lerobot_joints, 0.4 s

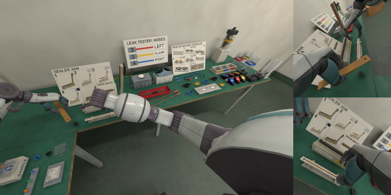R joints 56 20 -48 105 6 -94 60, 715 -17 100, 3 0 -100, 98 -21 2, 42, tips 22 27 153, 34 90 154, 9 89 154. L joints 83 44 -65 75 98 -64 -53, 807 240 142, -1 0 -100, -30 95 1, 22, tips 22 -36 153, 33 -78 155, 10 -79 154. Torso joints 492. Base. Camera 177 -40 706, 58 -34 -74, -50 -86 0
{"right_j1.pos": 55.6, "right_j2.pos": 19.6, "right_j3.pos": -48.1, "right_j4.pos": 105.3, "right_j5.pos": 5.5, "right_j6.pos": -93.5, "right_j7.pos": 59.8, "right_grip.pos": 36, "right_thumb_x.pos": 21.9, "right_thumb_y.pos": 26.5, "right_thumb_z.pos": 153.4, "right_index_x.pos": 34.0, "right_index_y.pos": 89.6, "right_index_z.pos": 154.2, "right_middle_x.pos": 9.3, "right_middle_y.pos": 89.1, "right_middle_z.pos": 154.2, "left_j1.pos": 83.0, "left_j2.pos": 44.2, "left_j3.pos": -65.1, "left_j4.pos": 74.8, "left_j5.pos": 98.2, "left_j6.pos": -64.5, "left_j7.pos": -52.8, "left_grip.pos": 19, "left_thumb_x.pos": 21.5, "left_thumb_y.pos": -36.2, "left_thumb_z.pos": 153.5, "left_index_x.pos": 33.3, "left_index_y.pos": -78.4, "left_index_z.pos": 155.0, "left_middle_x.pos": 9.5, "left_middle_y.pos": -78.9, "left_middle_z.pos": 153.8, "t1.pos": 491.7, "forward.pos": 0.0, "left.pos": 0.0, "turn_left.pos": 0.0}

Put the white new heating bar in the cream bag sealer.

{"right_j1.pos": 55.9, "right_j2.pos": 14.4, "right_j3.pos": -51.0, "right_j4.pos": 98.5, "right_j5.pos": 2.9, "right_j6.pos": -91.3, "right_j7.pos": 61.4, "right_grip.pos": 36, "right_thumb_x.pos": 21.7, "right_thumb_y.pos": 26.6, "right_thumb_z.pos": 153.4, "right_index_x.pos": 34.0, "right_index_y.pos": 89.5, "right_index_z.pos": 154.2, "right_middle_x.pos": 9.3, "right_middle_y.pos": 89.1, "right_middle_z.pos": 154.2, "left_j1.pos": 83.0, "left_j2.pos": 44.3, "left_j3.pos": -65.1, "left_j4.pos": 74.9, "left_j5.pos": 98.2, "left_j6.pos": -64.5, "left_j7.pos": -52.8, "left_grip.pos": 6, "left_thumb_x.pos": 25.6, "left_thumb_y.pos": -61.5, "left_thumb_z.pos": 145.3, "left_index_x.pos": 31.7, "left_index_y.pos": -64.2, "left_index_z.pos": 150.8, "left_middle_x.pos": 8.8, "left_middle_y.pos": -68.5, "left_middle_z.pos": 149.3, "t1.pos": 491.7, "forward.pos": 0.0, "left.pos": 0.0, "turn_left.pos": 0.0}
